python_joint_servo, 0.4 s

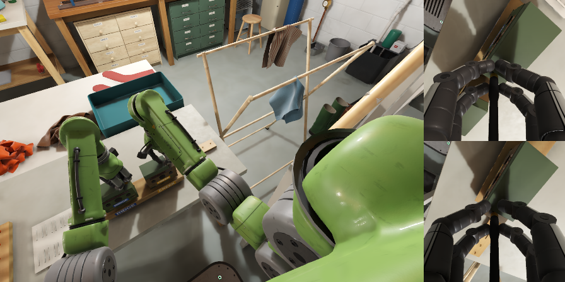R joints -11 -5 76 42 119 148 98, 525 -115 1010, 0 -1 -100, 84 54 0, 7, tips 19 -12 146, 18 12 147, -18 12 147, -18 -13 147. L joints -17 0 69 44 61 -149 -69, 525 56 1005, 0 0 -100, 85 53 0, 0, tips 18 7 145, 18 -7 144, -18 -13 146, -18 13 146. Torso joints 777. Base. Camera 96 -42 1617, 52 -34 -78, -54 -84 0
right.servo_j([-0.191, -0.089, 1.332, 0.731, 2.078, 2.589, 1.709])
right.gripper.move(0.007)
right.move_thumb(0.019, -0.012, 0.146)
right.move_index(0.018, 0.012, 0.147)
right.move_middle(-0.018, 0.012, 0.147)
right.move_ring(-0.018, -0.013, 0.147)
left.servo_j([-0.305, 0.006, 1.203, 0.769, 1.073, -2.607, -1.203])
left.gripper.move(0.000)
left.move_thumb(0.018, 0.007, 0.145)
left.move_index(0.018, -0.007, 0.144)
left.move_middle(-0.018, -0.013, 0.146)
left.move_ring(-0.018, 0.013, 0.146)
torso.move(0.777)
base.move(0.000, 0.000, 0.000)

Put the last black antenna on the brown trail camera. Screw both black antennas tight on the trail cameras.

right.servo_j([-0.186, 0.003, 1.257, 0.702, 2.103, 2.569, 2.617])
right.move_thumb(0.019, -0.011, 0.147)
right.move_index(0.018, 0.011, 0.147)
right.move_middle(-0.018, 0.000, 0.143)
right.move_ring(-0.018, 0.001, 0.141)
left.servo_j([-0.296, 0.095, 1.106, 0.782, 1.072, -2.616, -2.056])
left.move_thumb(0.018, 0.007, 0.144)
left.move_index(0.018, -0.006, 0.143)
left.move_middle(-0.018, -0.005, 0.144)
left.move_ring(-0.018, 0.005, 0.143)
torso.move(0.776)
